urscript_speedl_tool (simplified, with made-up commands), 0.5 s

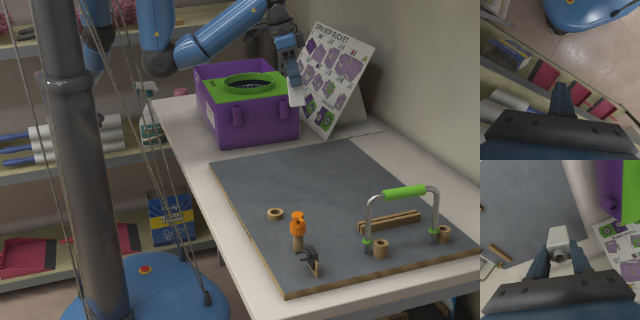R 116 442 1405, 22 97 -3, 0 3 100, 39. L -596 816 1904, 0 100 0, -78 0 -63, 0. Base. Camera 1487, -2 43 90, 100 6 0

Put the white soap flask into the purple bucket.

right: speedl(in_tool([0.013, 0.238, -0.041, -0.25, -0.10, -0.67]), a=5)
right: rq_move(158)
left: speedl(in_tool([0.000, 0.000, 0.000, 0.00, 0.00, 0.00]), a=5)
left: rq_move(255)
set_base([0.000, 0.000, 0.000])
